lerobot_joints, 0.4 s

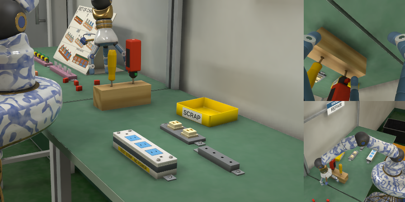R joints -15 52 0 75 -12 64 37, 579 89 103, -12 -23 -97, 96 -27 -5, 125, tips 0 -71 147, 61 36 147, -61 36 147. Torso joints 589. Base. Camera -674 -937 467, 80 53 -28, 56 -83 3
{"j1.pos": -15.0, "j2.pos": 51.6, "j3.pos": 0.0, "j4.pos": 75.0, "j5.pos": -12.2, "j6.pos": 64.3, "j7.pos": 36.8, "grip.pos": 88, "thumb_x.pos": 0.0, "thumb_y.pos": -70.9, "thumb_z.pos": 146.8, "index_x.pos": 61.0, "index_y.pos": 35.5, "index_z.pos": 146.6, "middle_x.pos": -61.0, "middle_y.pos": 35.5, "middle_z.pos": 146.6, "t1.pos": 589.1, "forward.pos": 0.0, "left.pos": 0.0, "turn_left.pos": 0.0}

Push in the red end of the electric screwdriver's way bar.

{"j1.pos": -14.0, "j2.pos": 50.7, "j3.pos": -0.3, "j4.pos": 77.7, "j5.pos": -12.5, "j6.pos": 62.2, "j7.pos": 36.2, "grip.pos": 89, "thumb_x.pos": 0.0, "thumb_y.pos": -71.2, "thumb_z.pos": 146.1, "index_x.pos": 62.0, "index_y.pos": 35.3, "index_z.pos": 146.4, "middle_x.pos": -61.9, "middle_y.pos": 35.3, "middle_z.pos": 146.4, "t1.pos": 589.1, "forward.pos": 0.0, "left.pos": 0.0, "turn_left.pos": 0.0}
